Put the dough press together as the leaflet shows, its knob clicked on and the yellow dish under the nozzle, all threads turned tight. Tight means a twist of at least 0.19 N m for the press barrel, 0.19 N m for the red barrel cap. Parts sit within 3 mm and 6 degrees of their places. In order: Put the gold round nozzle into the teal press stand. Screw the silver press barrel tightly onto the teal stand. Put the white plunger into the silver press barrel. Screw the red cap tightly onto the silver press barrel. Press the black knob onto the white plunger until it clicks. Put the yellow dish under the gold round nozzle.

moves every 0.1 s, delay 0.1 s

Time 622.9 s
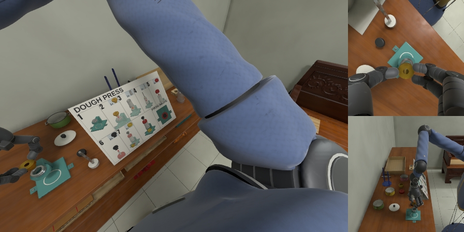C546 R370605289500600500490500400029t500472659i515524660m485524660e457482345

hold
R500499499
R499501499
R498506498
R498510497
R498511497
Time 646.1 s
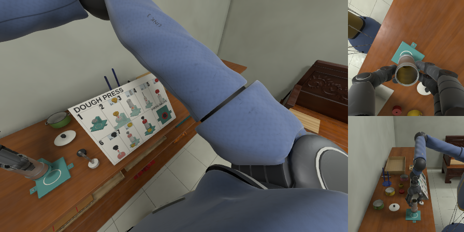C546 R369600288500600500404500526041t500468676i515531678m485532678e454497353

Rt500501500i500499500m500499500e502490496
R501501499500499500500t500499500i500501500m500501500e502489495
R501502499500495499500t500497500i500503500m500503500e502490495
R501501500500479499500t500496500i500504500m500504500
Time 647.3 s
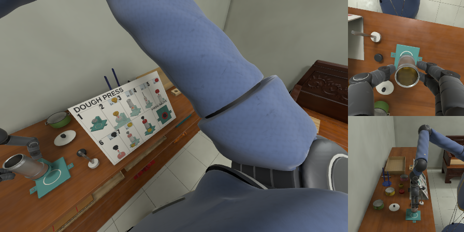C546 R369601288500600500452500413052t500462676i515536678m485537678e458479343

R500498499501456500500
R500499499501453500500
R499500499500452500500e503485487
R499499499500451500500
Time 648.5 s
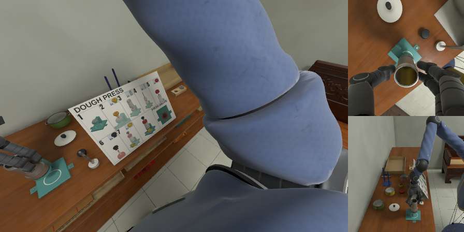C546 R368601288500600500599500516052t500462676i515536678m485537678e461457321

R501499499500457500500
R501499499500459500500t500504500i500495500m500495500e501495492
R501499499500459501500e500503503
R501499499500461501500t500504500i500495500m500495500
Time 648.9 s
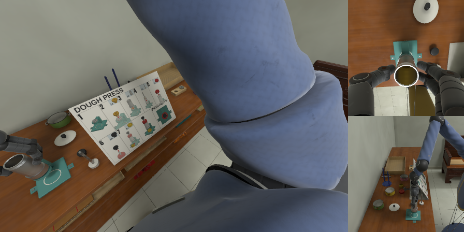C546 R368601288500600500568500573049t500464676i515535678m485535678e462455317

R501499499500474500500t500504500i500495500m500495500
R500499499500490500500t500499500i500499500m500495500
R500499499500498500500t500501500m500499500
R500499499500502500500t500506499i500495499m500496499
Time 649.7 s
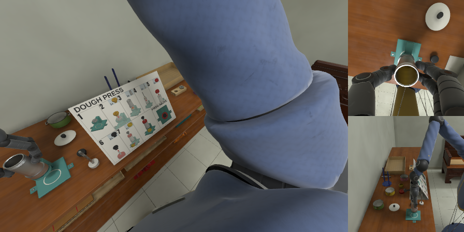C546 R368601288500600500573500568041t500467676i515531678m485530678e461458323

R500499500500552500500
R500499500500552500500i500487497e496517520
R501499500500551500500
R501498500500551500500
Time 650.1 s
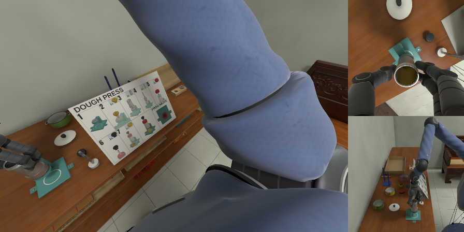C546 R368601288499600499600501505041t500467676i515531678m485530678e460464330

R501498500500551500500
R501499500500550500500e496518514
R502498500500549499500
R502498500500549499500
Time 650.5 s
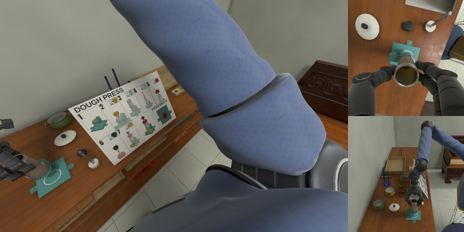C546 R368601288499600500569500427041t500467676i515531678m485530678e459474339

R502499500500547500500
R502498500500544500500e498511508
R502498500500543500500e499504503
R503498499500545500500
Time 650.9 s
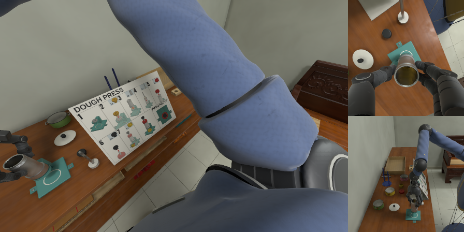C546 R369601288500600500505500400041t500467676i515531678m485530678e458480343

R503498499500547500500
R502498499500549500500e496517510
R502498499500549500500
R502498498500549500500e497516509
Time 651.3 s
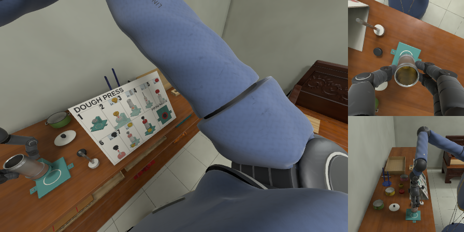C546 R369601288500600500438500422041t500467676i515531678m485531678e456487348

R502498498500549500500
R502498498500549500500
R502498498500549500500e497516508
R501498498499548500500
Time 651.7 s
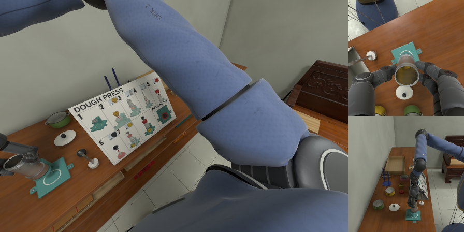C546 R369601288500600500401500485041t500468676i515532678m485531678e455494352

R501498498500547500500e497514506
R501498498500535500500
R501498498500516500500
hold
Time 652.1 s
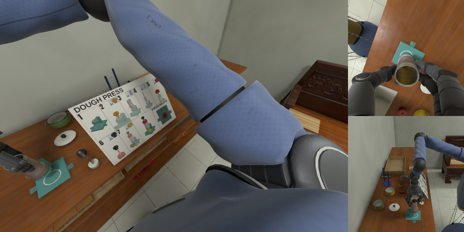C546 R369601288500600500409500543041t500468676i515532678m485531678e454499353

hold
Rt500511498i500490498m500490498e501493497
R501498499500498500500t500503499i500497499m500497499e502488495
Rt500499500i500501500m500501500e503488495
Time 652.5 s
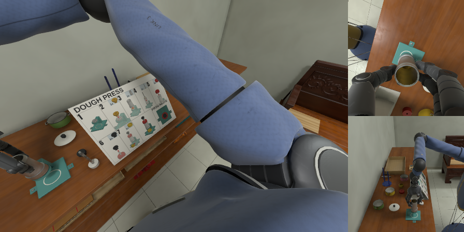C546 R369601287500600500410500543041t500468676i515532678m485531678e454498353

R501498499500495500500t500498500i500502500m500502500e503488495
R501499499500478500500t500497500i500503500m500503500e503487494
R500499499500460500500t500496500i500503500m500503500
R500499499500453500500m500503500
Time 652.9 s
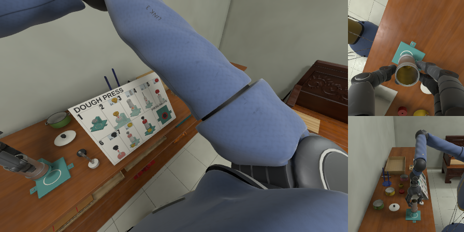C546 R369601288500600500402500521048t500465676i515535679m485534678e455490349

R500498500500451500500t500499500e504484492
R500498500501451500500t500499500i500501500m500502500
R500499500501451500500e503483490
R500499499500453500500i500500499
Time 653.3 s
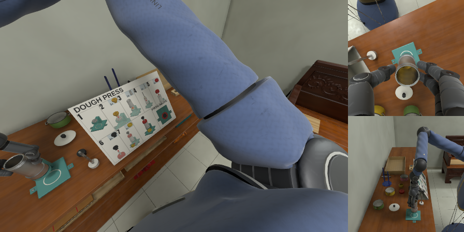C546 R369601288500600501414500449052t500462676i515537679m485537678e457482345

R500499500500457500500
R500499500500458500500e502494496
R500499499500455500500
R500499499500452500500
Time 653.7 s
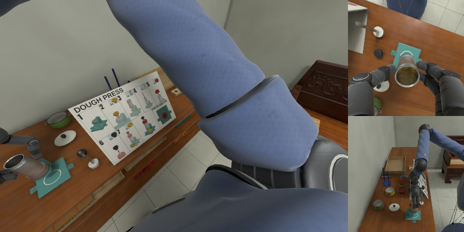C546 R369601288500600500465500406052t500462676i515537678m485537678e458478342

R500499499500451500500e503483487
R500499499500451500500
R500499498500451500500
R499499498500450500500e503483483
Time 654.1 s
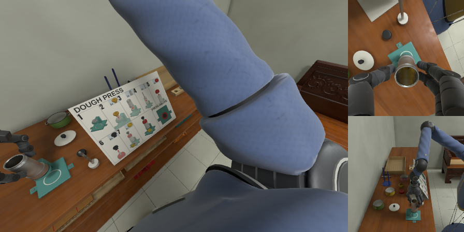C546 R369601288500600500538500408053t500462676i515537678m485537678e459470336

R499499499500449500500
R500498499500448501500
R500498499500449501500e503483482
R501499499500449500500
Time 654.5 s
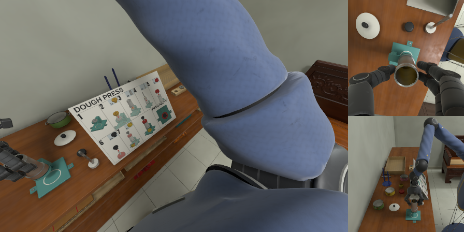C546 R368601288500600500592500461053t500462676i515537678m485537678e461462327

R501499498500449500500
R500499498500449501500e502485479
R500499499500453500500
R501499499500457500500e500495491
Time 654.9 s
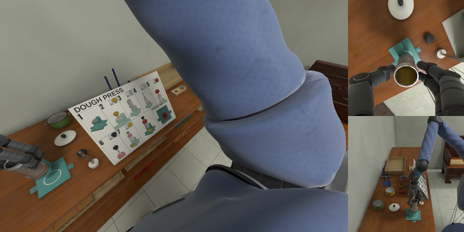C546 R368601288500600500593500537053t500462676i515537678m485537678e461455317

R501499499500459500500t500504500i500495500m500495499e501500500
R501499500500459500500e500504506
R501499499500462500500t500504500m500495500e500502504
R501499499500476501500t500499500i500496500m500496500
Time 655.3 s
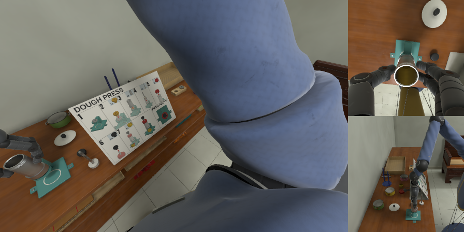C546 R368601288500600500559500580047t500464676i515534678m485534678e462455317

Ri500496500m500496500
R500499498500498500500i500501500m500495500
R500499499500502500500t500504500i500498500m500498500
R500499499500521500500t500510498i500493498m500494498
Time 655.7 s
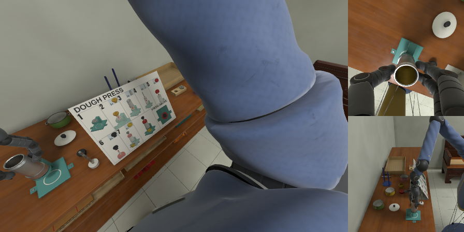C546 R369601288500600500541500591046t500463676i515533678m485531678e462454317

R500499499500542500500t500516496i500488497m500490497
R499499499500551500500t500515496i500488497m500488497
R500499500500552500500t500515496i500487497m500487497e496518522
R500499500500552500500t500515496
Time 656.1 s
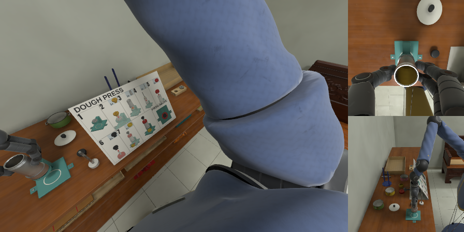C546 R368601288500600500580501559042t500467676i515531678m485530678e461460324

R500499500500552500500i500488497
R500499500500551500500e496519519
R500499500500551500500
R501499500500551500500
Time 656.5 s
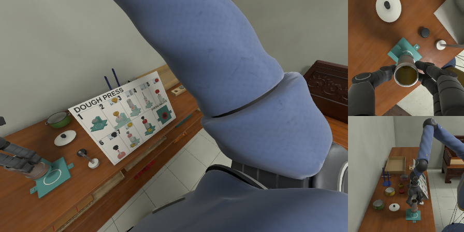C546 R368601288499600500597501476041t500467676i515531678m485530678e459470335

R501498501500550500500e496518515
R501499500500549500500
R502499500500549500500
R502498500500546500500e496516511
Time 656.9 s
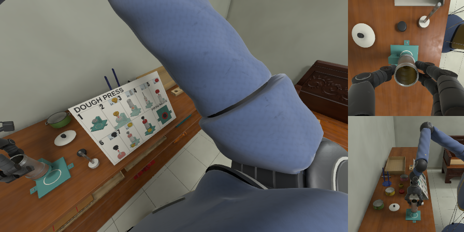C546 R368601288499600500553500415041t500467676i515531678m485530678e458478343

R502499500500543499500e498507504
R502499500500543500500
R503498499500546500500e498512508
R503499500500548500500
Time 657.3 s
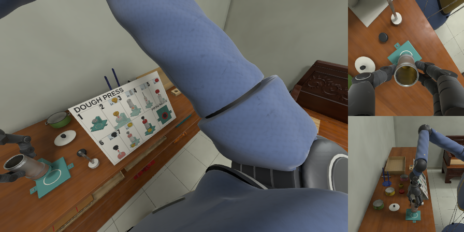C546 R369601288499600500497500400041t500467676i515531678m485530678e457481345

R503499499500549499500
R503498499500549499500e496517509
R502498498500549500500
R502499498500549500500
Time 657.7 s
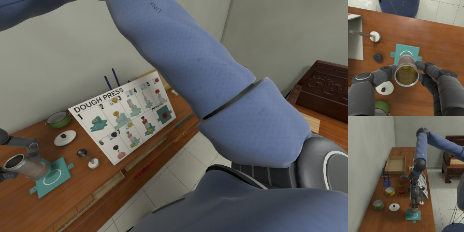C546 R369601288500600500430500428041t500467676i515531678m485531678e456488348

R502498498500549500500e496515507
R502499498500549500500
R502499498500548500500
R501498498500547500500e497514505
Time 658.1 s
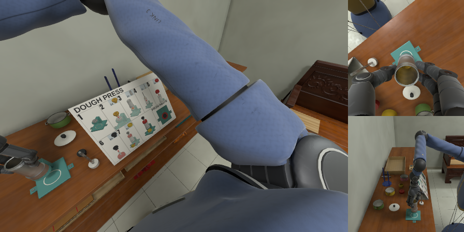C546 R369602288500600500400500505041t500467676i515531678m485530678e454497353

R501498498500533500500
R501498498500513500500
hold
hold
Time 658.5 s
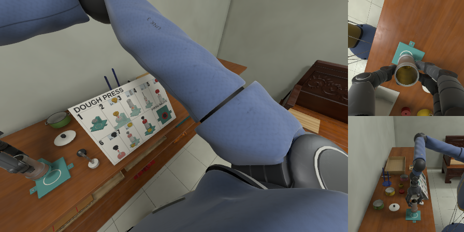C546 R369601288500600500409500542041t500467676i515531678m485530678e453499353

Rt500509498i500491498m500491498e501495498
R501498498500499500500t500502500i500498500m500498500e502490496
Rt500499500i500501500m500501500e503487495
R501499498500495500500t500498500i500502500m500502500e503488495
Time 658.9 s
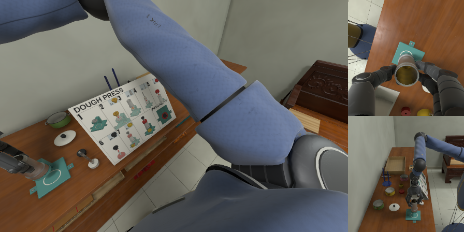C546 R369601288500600500409500541042t500467676i515532678m485531679e454497352

R501499499500478500500t500496500i500503500m500503500e503488495
R500499499500460500500t500496500i500503500m500503500
R500499499500453500500t500498500m500503500e503486493
R500499500500452500500t500499500
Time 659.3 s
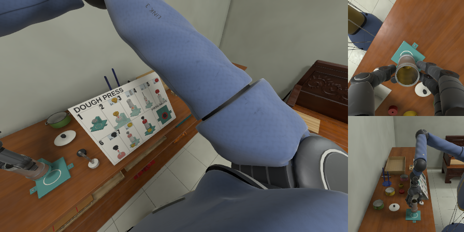C546 R369601287500600500400500501050t500463677i515536679m485535679e455489349

R500498500500451500500e504484492
R500499500500451500500t500499500m500501499
R500499499500454500500
R500499500500457500500e503485490
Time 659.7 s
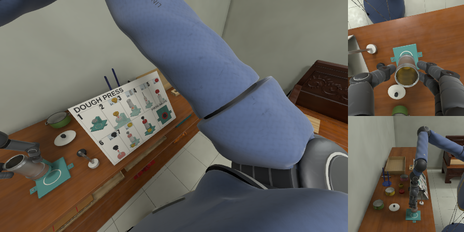C546 R369601288500600500425500434052t500462677i515537679m485537678e457482345

R500498500500458500500e502491494
R500499499500455500500
R500499499500453500500
R500498499501452500500
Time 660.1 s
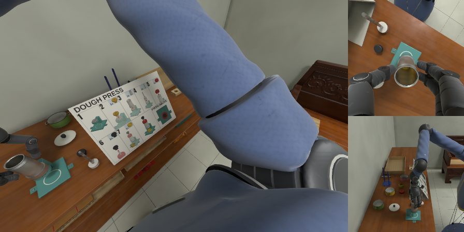C546 R369601288500600500483500401053t500462677i515537679m485537678e458477341

R500499499501451501500e503483486
R499499498500450500500
R500499499500449500500e503483484
R500499499500449500500
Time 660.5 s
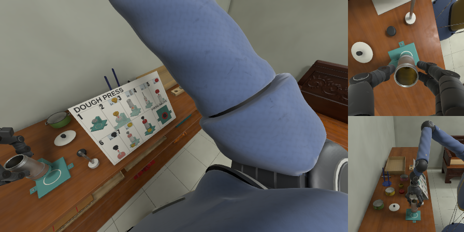C546 R369601288500600500547500412053t500462677i515537679m485537678e459471336

R500498499500449500500
R500499499500449500500e503483482
R500499498500449500500
R500499497500449500500
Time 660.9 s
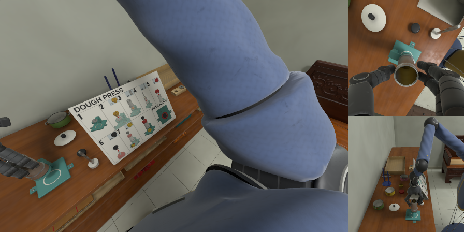C546 R368601288500600500598500480053t500462677i515537679m485537678e460461325

R500499499500450501500e503485480
R501499499500454501500
R501499498500457500500e501491488
R501499499500459500500t500505500i500494499m500495500e499497495
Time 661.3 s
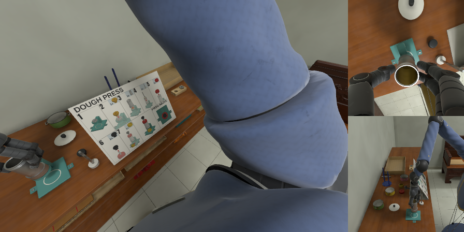C546 R368601288499600500590500543053t500462677i515537679m485537678e461456318

R501499500500460500500e500502503
R501499499500462500500t500505500i500494500
R500499499500476500500t500501500i500499500m500496500e499501501
R500498498500491500500t500499500i500501500m500500501e499505508
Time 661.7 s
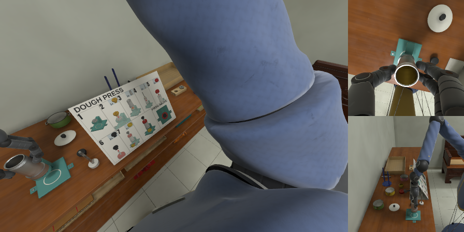C546 R369601287500600500549500587045t500465677i515533678m485533678e462454316

Rt500507498i500494498m500495499e499508512
R500499500500503500500t500515496i500488497m500489497e498509512
R500499499500521500500t500521494i500483496m500485496
R500499499500541500500t500519494
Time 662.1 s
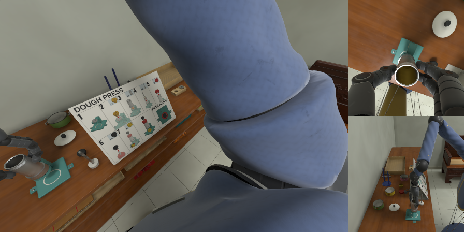C546 R368601287500600500547500588042t500468676i515532678m485531678e461458322

R500499500500550500500t500519494i500484496m500485496
R500499500500552500500
R501499500500552500500e496518519
R501499500500552500500
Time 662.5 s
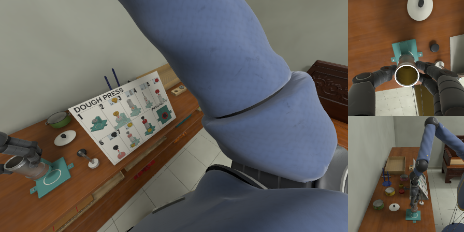C546 R368601287499600499595501533041t500468676i515532678m485531678e460466332

R501499500500551500500
R501499500500549500500
R501498500500549500500e496517514
R502498500500549500500
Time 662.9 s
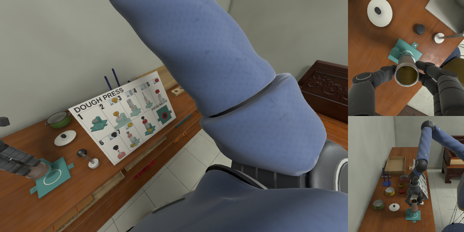C546 R368601288499600500591501458041t500468676i515531678m485531678e459474339

R502499499500546500500
R502498499500543500500e497516511
R502499499500543499500e498507504
R502499499500546500500
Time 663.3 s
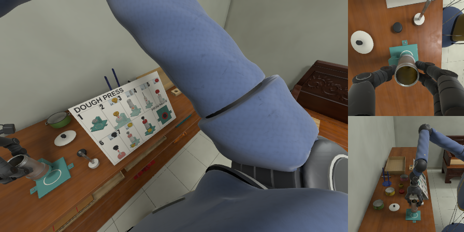C546 R368602288499600500542500409041t500468676i515531678m485531678e457480343

R502498499500548500500e498514510
R502498499499549500500
R502498498500549500500
R502499498500549500500e496517509
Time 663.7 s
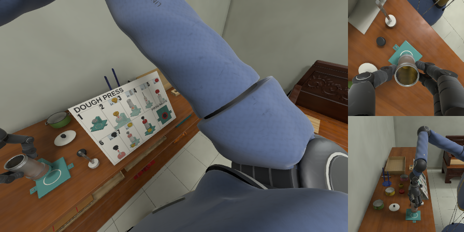C546 R369602288500600500471500404041t500468676i515531678m485531678e456487348

R502498498500549500500
R502498498500549500500
R502498497499549500500e497516508
R501498497499549500500
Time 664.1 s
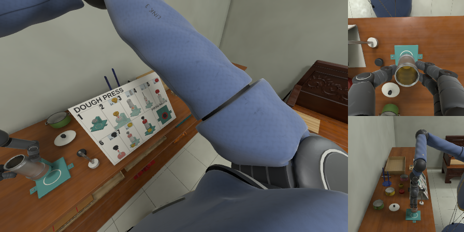C546 R369602288500600500414500449041t500468676i515531678m485531678e455494351

R501499497500548500500
R500499500500547500500
R500499503500546500500i500490497m500481495e501500501
R501499504500539500500i500489496m500482495e504488497
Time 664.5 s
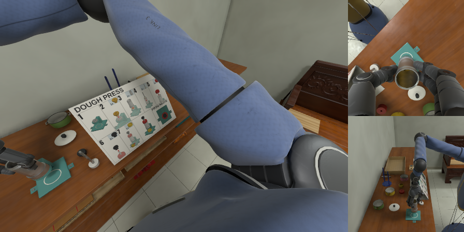C546 R369602287500600499401500517039t500469676i515527677m485534678e453498353

R501499503501522500500
hold
hold
Rt500515496i500492498m500484497
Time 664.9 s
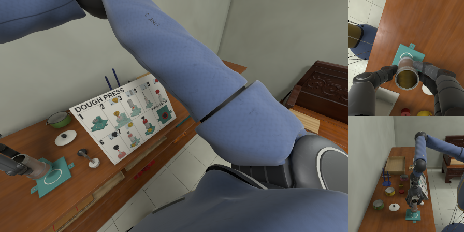C546 R369602286500600500409500541038t500470676i515526677m485535678e453496352

Rt500506498i500497499m500493499
Rt500499500i500501500m500501500
Rt500498500i500502500m500502500
Rt500498500i500502500m500503500
Rt500498500i500502500m500505500
